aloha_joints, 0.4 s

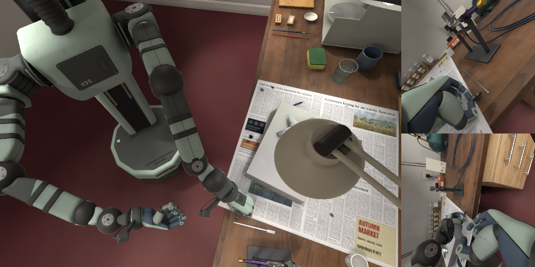R joints 84 24 65 69 -12 -21 54, 630 50 869, 2 97 26, 58 20 -79, 9, tips 15 24 91, 14 55 92, 6 37 63, -8 34 55. L joints 101 -6 6 47 27 -19 32, 713 204 756, 9 -10 -99, -76 -65 0, 0, tips 15 -30 90, 17 -44 92, 5 -37 55, -8 -35 49. Torso joints 620. Camera 744 114 1522, -41 14 -90, 48 87 -9
[1.761, -0.109, 0.100, 0.824, 0.479, -0.324, 0.556, 0.00, 0.015, -0.030, 0.090, 0.017, -0.044, 0.092, 0.005, -0.037, 0.055, -0.008, -0.035, 0.049, 1.474, 0.416, 1.138, 1.206, -0.214, -0.365, 0.939, 0.11, 0.015, 0.024, 0.091, 0.014, 0.055, 0.092, 0.006, 0.037, 0.063, -0.008, 0.034, 0.055, 0.620]

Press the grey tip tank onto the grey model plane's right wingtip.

[1.813, -0.105, 0.110, 0.868, 0.485, -0.331, 0.551, 0.00, 0.015, -0.034, 0.088, 0.017, -0.040, 0.089, 0.005, -0.037, 0.055, -0.008, -0.035, 0.049, 1.474, 0.416, 1.139, 1.206, -0.213, -0.365, 0.939, 0.11, 0.015, 0.024, 0.090, 0.015, 0.054, 0.092, 0.006, 0.036, 0.062, -0.008, 0.034, 0.055, 0.620]
